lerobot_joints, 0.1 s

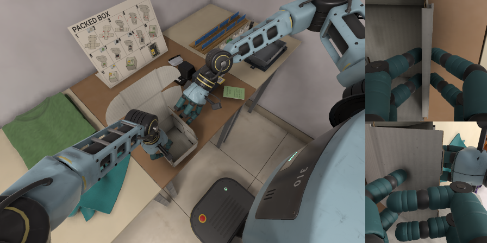R joints 104 47 -118 115 -57 29 137, 428 -12 169, 4 72 -69, 4 69 72, 0, tips 18 -30 131, 19 -22 84, -19 -21 85, -19 -29 130. L joints 110 27 -131 106 -76 50 153, 434 93 71, -1 -11 -99, 6 99 -11, 3, tips 19 10 131, 19 -9 130, -19 -9 129, -19 10 131. Torso joints 701. Base. Camera 209 185 654, 37 -35 -86, -72 -70 -2
{"right_j1.pos": 104.4, "right_j2.pos": 46.7, "right_j3.pos": -118.4, "right_j4.pos": 115.3, "right_j5.pos": -57.4, "right_j6.pos": 29.3, "right_j7.pos": 137.4, "right_grip.pos": 0, "right_thumb_x.pos": 18.3, "right_thumb_y.pos": -30.0, "right_thumb_z.pos": 131.1, "right_index_x.pos": 18.6, "right_index_y.pos": -21.5, "right_index_z.pos": 84.4, "right_middle_x.pos": -18.6, "right_middle_y.pos": -21.3, "right_middle_z.pos": 84.6, "right_ring_x.pos": -18.6, "right_ring_y.pos": -29.0, "right_ring_z.pos": 130.5, "left_j1.pos": 110.1, "left_j2.pos": 27.4, "left_j3.pos": -131.2, "left_j4.pos": 106.0, "left_j5.pos": -75.9, "left_j6.pos": 50.2, "left_j7.pos": 153.2, "left_grip.pos": 2, "left_thumb_x.pos": 18.6, "left_thumb_y.pos": 10.4, "left_thumb_z.pos": 130.5, "left_index_x.pos": 18.6, "left_index_y.pos": -8.5, "left_index_z.pos": 130.1, "left_middle_x.pos": -18.6, "left_middle_y.pos": -8.8, "left_middle_z.pos": 129.5, "left_ring_x.pos": -18.6, "left_ring_y.pos": 10.0, "left_ring_z.pos": 131.0, "t1.pos": 700.7, "forward.pos": 0.0, "left.pos": 0.0, "turn_left.pos": 0.0}

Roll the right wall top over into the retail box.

{"right_j1.pos": 103.4, "right_j2.pos": 43.5, "right_j3.pos": -120.0, "right_j4.pos": 113.7, "right_j5.pos": -59.1, "right_j6.pos": 27.0, "right_j7.pos": 138.9, "right_grip.pos": 0, "right_thumb_x.pos": 18.2, "right_thumb_y.pos": -29.3, "right_thumb_z.pos": 131.0, "right_index_x.pos": 18.6, "right_index_y.pos": -21.6, "right_index_z.pos": 84.9, "right_middle_x.pos": -18.6, "right_middle_y.pos": -21.4, "right_middle_z.pos": 84.6, "right_ring_x.pos": -18.6, "right_ring_y.pos": -28.9, "right_ring_z.pos": 130.2, "left_j1.pos": 108.4, "left_j2.pos": 32.3, "left_j3.pos": -130.5, "left_j4.pos": 107.1, "left_j5.pos": -75.4, "left_j6.pos": 46.5, "left_j7.pos": 149.0, "left_grip.pos": 0, "left_thumb_x.pos": 18.6, "left_thumb_y.pos": -5.7, "left_thumb_z.pos": 122.8, "left_index_x.pos": 18.6, "left_index_y.pos": 17.4, "left_index_z.pos": 115.1, "left_middle_x.pos": -18.6, "left_middle_y.pos": 16.2, "left_middle_z.pos": 114.5, "left_ring_x.pos": -18.6, "left_ring_y.pos": -16.8, "left_ring_z.pos": 115.5, "t1.pos": 700.5, "forward.pos": 0.0, "left.pos": 0.0, "turn_left.pos": 0.0}
